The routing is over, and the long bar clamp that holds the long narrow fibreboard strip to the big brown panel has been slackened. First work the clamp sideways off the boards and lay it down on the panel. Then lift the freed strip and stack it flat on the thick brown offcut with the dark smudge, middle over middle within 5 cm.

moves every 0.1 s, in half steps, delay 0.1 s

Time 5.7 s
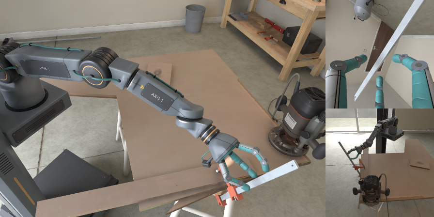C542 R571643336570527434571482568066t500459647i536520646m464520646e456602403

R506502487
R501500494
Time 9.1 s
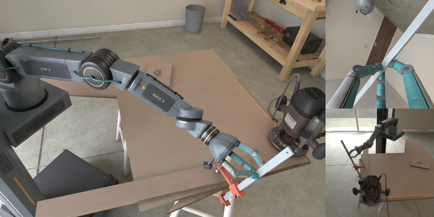C542 R569638341571516432570492571013t500499643i515515649m485514648e455596406

R487458514474496495500
R491466494480498496500
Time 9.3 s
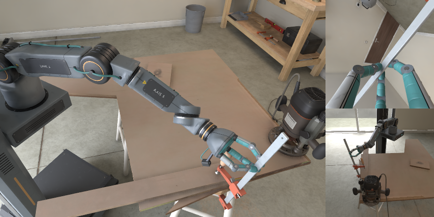C542 R568635342572511431569495572013t500499643i515515649m485514648e455593407

R497470471486498497500
R501474449
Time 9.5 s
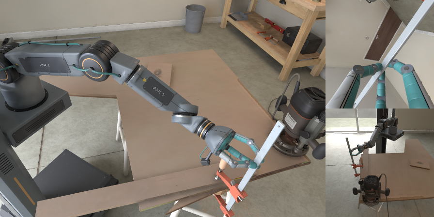C542 R568633342572507431569499572013t500499643i516515649m486514648e455593406

R505472440
R505466440
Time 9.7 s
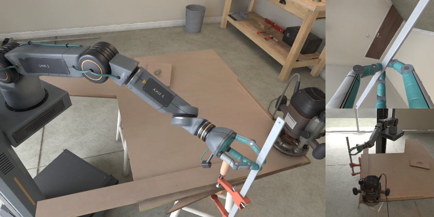C542 R568631336572505431569500573012t500499643i516514649m487515648e454596403

R503450450
R501430464
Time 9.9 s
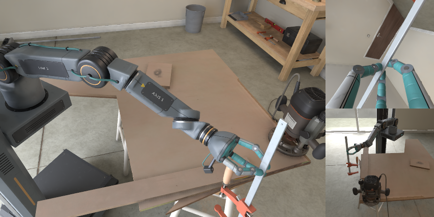C542 R569629332573505431569501573012t500499643i516514649m487515648e454597401

R500406478
R498388489
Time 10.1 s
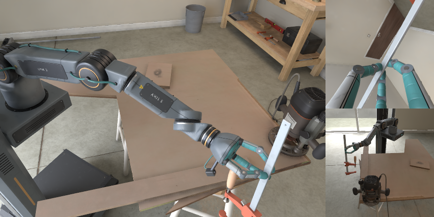C542 R569622329573505431569500573012t500499643i516514649m487515648e453595400

R498382498
R498386502
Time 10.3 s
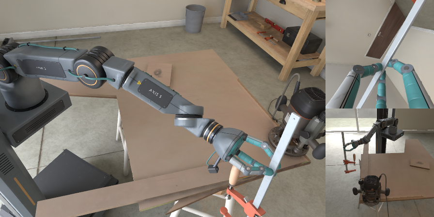C542 R569613328573505431569500573012t500499643i516514649m487515648e452591400

R497406504
R497428504
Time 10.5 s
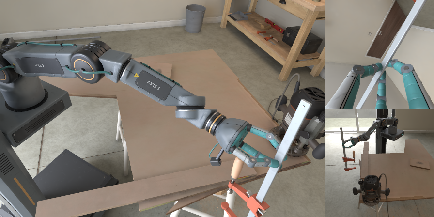C542 R569607328573505431569500573012t500499643i516514649m487515648e451588400

R497452504
hold
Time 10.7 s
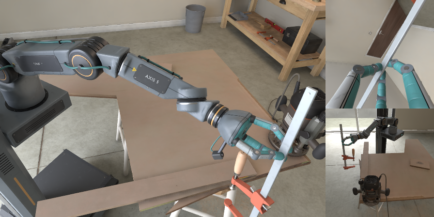C542 R569602328573505432569500573012t500499643i516514649m487515648e451586400

hold
hold
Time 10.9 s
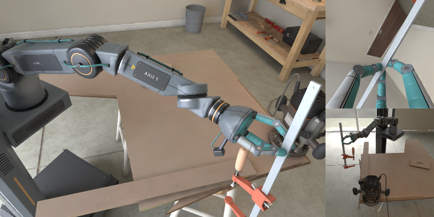C542 R569600328573505432569500573012t500499643i516514649m487515648e451586401

R496494501
hold
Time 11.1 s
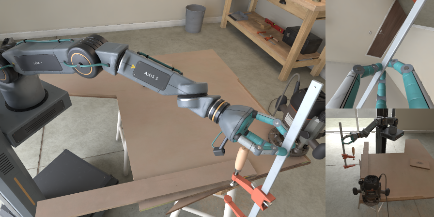C542 R569600328573505432569500573012t500499643i516514649m487515648e451586401

hold
R488494510
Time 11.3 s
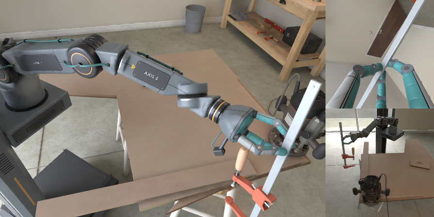C542 R569600328573505432569500573012t500499643i516514649m487515648e451586400

R478494520502502500500
R458494541
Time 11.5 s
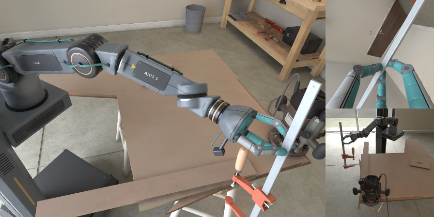C542 R568600329573505431569500573012t500499643i516514649m487515648e450583401

R438494560
R416494580500502500500
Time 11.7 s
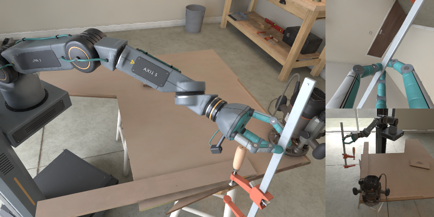C542 R566600332572506431569500572012t500499643i516514649m487515648e448575404

R403494594502504500500
R396494601
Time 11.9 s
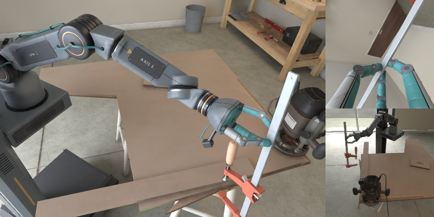C542 R557600340572505431570500572012t500499643i516514649m488515648e444565408

R394496602502504500500
R391496604502504502500
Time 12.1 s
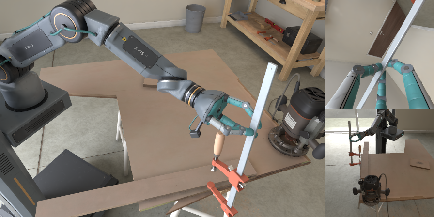C542 R551600346571506430570500571012t500499643i516514649m488515648e439556412

R391496604502506502500
R392496602
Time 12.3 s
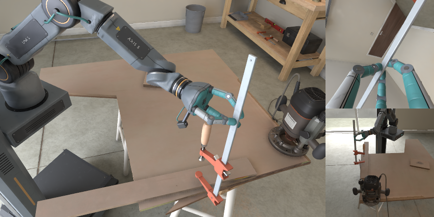C542 R541600357570506429571500571012t500499643i516514649m487515648e434549417

R394496602500506500500
R394496602500506500500
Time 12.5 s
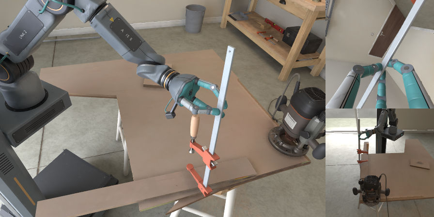C542 R532600365570507428572500570012t500499643i516514649m488515648e430544422

R394496602
R392496602502506502500
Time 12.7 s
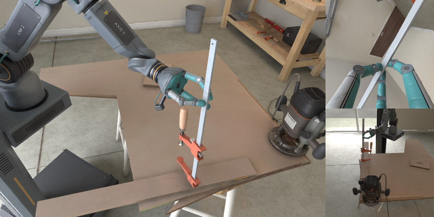C542 R526600371569506428572500569012t500499643i516514649m488515648e426540427

R392498602
R394498600502506502500
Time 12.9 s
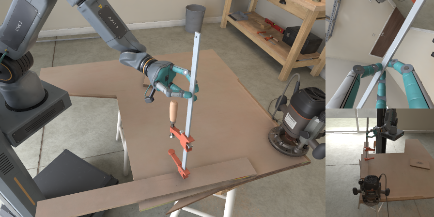C542 R516600382568507427573500568012t500499643i516514649m488515648e422536431

R399502597
R413510584
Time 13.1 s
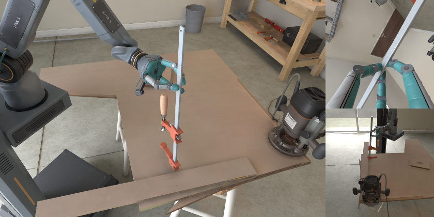C542 R507600390567507426574500567012t500499643i516514649m488515648e418533436

R430520569500504502500
R456530553
